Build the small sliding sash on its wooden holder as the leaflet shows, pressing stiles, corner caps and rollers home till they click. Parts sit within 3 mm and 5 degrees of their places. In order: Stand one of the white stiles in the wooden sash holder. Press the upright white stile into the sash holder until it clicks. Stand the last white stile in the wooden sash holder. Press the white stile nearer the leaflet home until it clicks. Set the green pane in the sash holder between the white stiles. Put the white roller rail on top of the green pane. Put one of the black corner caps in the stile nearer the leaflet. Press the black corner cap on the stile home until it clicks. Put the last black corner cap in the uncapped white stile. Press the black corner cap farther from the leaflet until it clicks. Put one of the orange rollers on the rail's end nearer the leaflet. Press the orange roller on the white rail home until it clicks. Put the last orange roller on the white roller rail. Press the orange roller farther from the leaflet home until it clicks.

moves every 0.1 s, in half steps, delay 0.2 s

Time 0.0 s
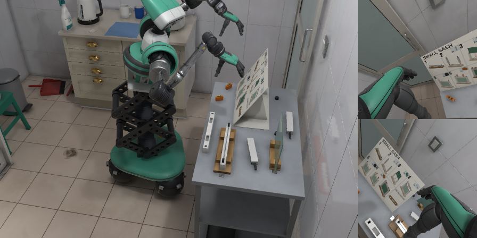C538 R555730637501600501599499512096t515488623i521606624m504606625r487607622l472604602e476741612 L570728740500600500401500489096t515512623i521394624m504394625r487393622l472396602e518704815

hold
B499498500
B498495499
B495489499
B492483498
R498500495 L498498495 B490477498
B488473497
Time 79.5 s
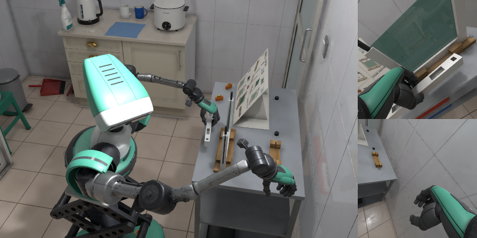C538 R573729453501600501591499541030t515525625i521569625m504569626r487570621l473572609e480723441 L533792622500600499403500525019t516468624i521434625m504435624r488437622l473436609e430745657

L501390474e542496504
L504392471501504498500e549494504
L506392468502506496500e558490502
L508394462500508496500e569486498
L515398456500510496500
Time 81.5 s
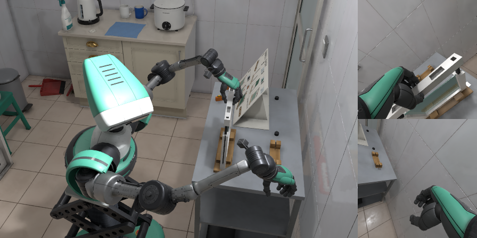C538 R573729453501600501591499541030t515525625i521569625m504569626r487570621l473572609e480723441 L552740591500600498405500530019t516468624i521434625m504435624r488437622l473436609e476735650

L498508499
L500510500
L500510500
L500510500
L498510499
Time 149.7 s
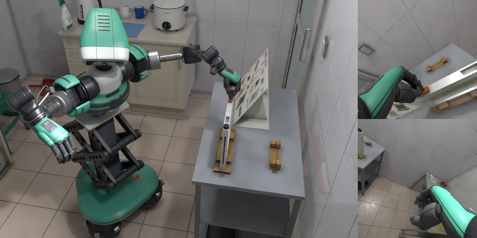C538 R402704473501600499589498454030t515525625i521569625m504569626r487570621l473572609e358716536 L555742610500600500401500511000t515454623i523448625m506449624r490460563l479461557e514731688

L502522501i499504499r500499498l500499499
L502526501
L504530500r500499500
L504534500m500502500l500500501
L504538500
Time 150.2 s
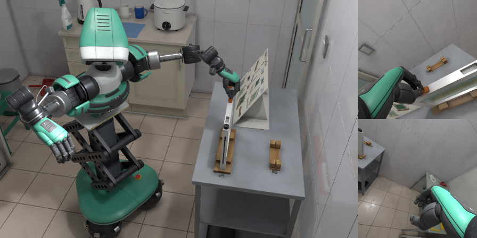C538 R401704473502600499589498454030t515525625i521569625m504569626r487570621l473572609e358716536 L555743610501600499401501511000t515455623i524448625m506448624r490459560l479459554e514732689

L504540500
Le501506507
R508502497 L507504499500500500500
L505504498503500503500
hold
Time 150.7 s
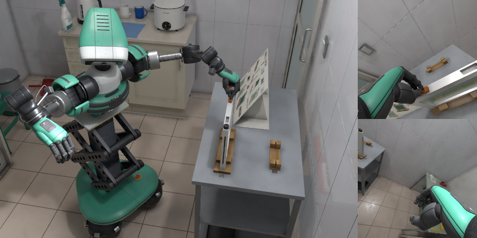C538 R401705473502600499589498454030t515525625i521569625m504569626r487570621l473572609e358716536 L555743610502600498401502511000t515455623i524447625m506448624r490459561l479460555e514731689

Lt501493498m500503499
Lt501492498i499504498l500500499
Lt501491497i499505498m500504498r500499499
Lt501490497
L502496501502500501500t501494498i499502499m500501499
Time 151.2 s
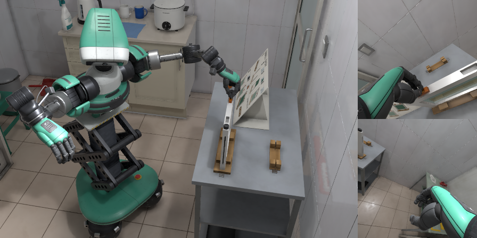C538 R402705473502600499589498454030t515525625i521569625m504569626r487570621l473572609e359716536 L556743610501600499401501511000t515455623i524448625m506448625r490459560l478459554e514731688

L501480503t500508501i501492501m500491501r500500502l500500502
L510466526501508503500t500522501i501482501m500481501l500500503
R499498502 L520462564501520503500t500526501i501483500m500481501r500503504l501501505
L526472593501526503500i499486499m500486500r500502504l501502503
L527484606500528504500l501501502
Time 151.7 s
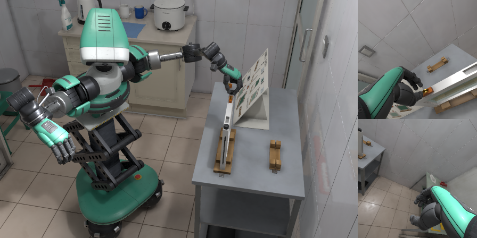C538 R402705473501600499589498454030t515525625i521569625m504569626r487570621l473572609e359716536 L557738613500600501401499515018t515468625i525436626m506435625r490458562l478460557e513730689

L526494608502526505500i499496500l500500501
L524502607502526505500r500499501
L520508606502526505500
L518516607502524505500
L516522606503522503500
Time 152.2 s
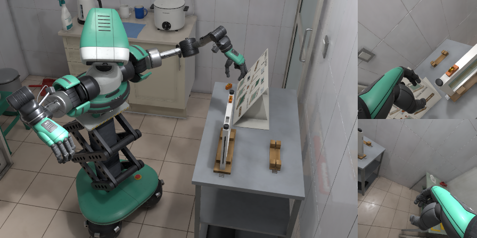C538 R402705473501600499589498454030t515525625i521569625m504569626r487570621l473572609e358716536 L564736644496600502409495541041t515482625i524425625m506425625r490460566l479461560e509734714

L516526606503520503500
L512532604501520503500
L510538603499518502500
L509544603500516500500
L507548602498514499500
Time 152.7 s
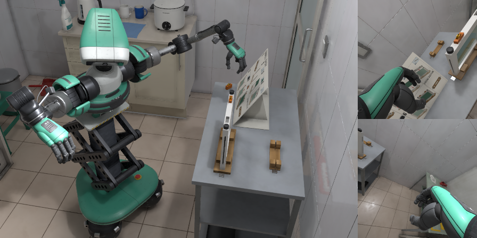C538 R402705473501600499589498454030t515525625i521569625m504569626r487570621l473572609e359716536 L567744672494600505418492557042t515482625i524425625m506425625r490460566l479461560e498738733

L506552599496512498500
L506554595497510497500
L505560592497510497500e448506542
L505564590497510497500
L506566588497508497500
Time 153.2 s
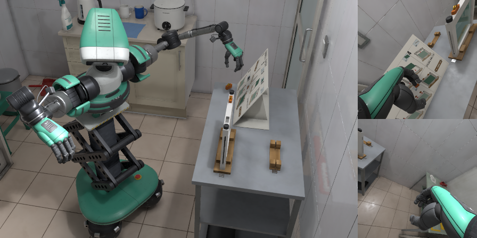C538 R402705473501600499589498454030t515525625i521569625m504569626r487570621l473572609e358716536 L568758698496600503425495566042t515482625i524425625m506425625r490460566l479461560e483738747

L505570586499508497500
L505572581499510497500
L507576578498512499500
L509578572498512499500
L509578568498510499500
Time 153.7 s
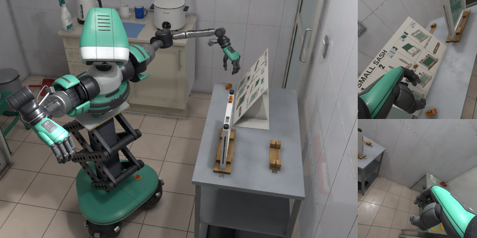C538 R402705473502600499589498454030t515525625i521569625m504569626r487570621l473572609e358716536 L569777720498600501432498573042t515482625i524425625m506425625r490460566l479461560e474740752

L507572553501508498500
L506562536
L503542517
L501518507
L499502502
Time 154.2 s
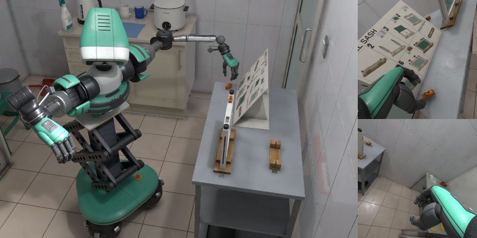C538 R402705473501600499589498454030t515525625i521569625m504569626r487570621l473572609e358716536 L571794732499600500436499577042t515482625i524425625m506425625r490460566l479461560e475742752

hold
hold
hold
L500512500t500496500i500503500m500503500
L501526498498500499500t500494500i500505500m500505500
L501536498t500494500i500505500m500505500
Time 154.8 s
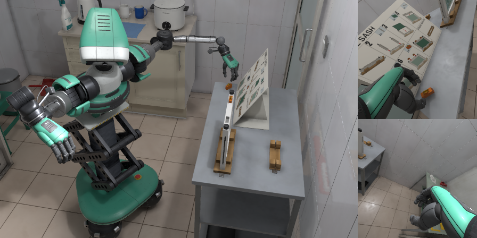C538 R402705473501600499589498454030t515525625i521569625m504569626r487570621l473572609e358716536 L571795732499600501436499577041t515481625i524425625m506425625r490460566l479461560e475742752

L500542500t500495500i500505500m500505500
L500540500t500496500i500505500m500505500
L500532500t500496500i500505500m500505500
L500520500t499495500i500505500m500505500
L500512500t499495500i500505500m500505500
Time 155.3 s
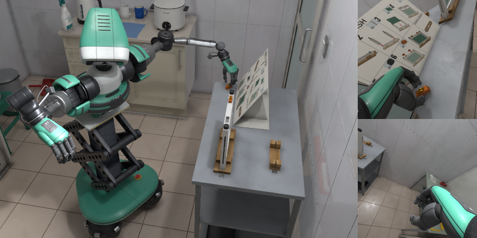C538 R402705473501600499589498454030t515525625i521569625m504569626r487570621l473572609e358716536 L571805732499600500436500577025t516473625i524433625m506433625r490460566l479461560e476743751

Lt500495500i500505500m500505500
Lt500495500i500506500m500505500
Lt500495500i500506500m500505500
Lt500498499i500501499m500501499
Lt501491497i499503498m500503498r500500499l500500499
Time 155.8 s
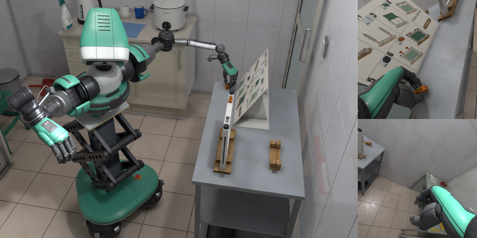C538 R402705473501600499589498454030t515525625i521569625m504569626r487570621l473572609e358716536 L571807732499600500436500577012t515467625i524440626m506440626r490460566l479461560e477743751

Lt502484494i499506497m500506496r500500497l500500497
Lt502482493i498509497m499508496l501500497
Lt502484494r500500497
Lr500500497l501499497
hold
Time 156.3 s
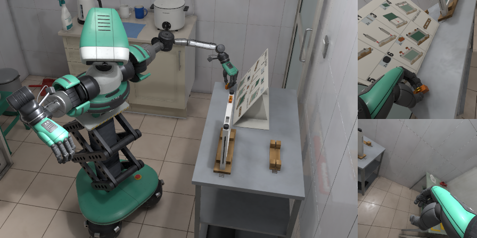C538 R402705473501600499589498454030t515525625i521569625m504569626r487570621l473572609e358716536 L571807732499600500436500577009t515465624i524441625m507441625r490460563l479461557e477743751

L500496500r500500497l500500498
L500478500t501485495r500500497l500500498
L499454497
L497428488r499499498l500499498e493498506
L494408473
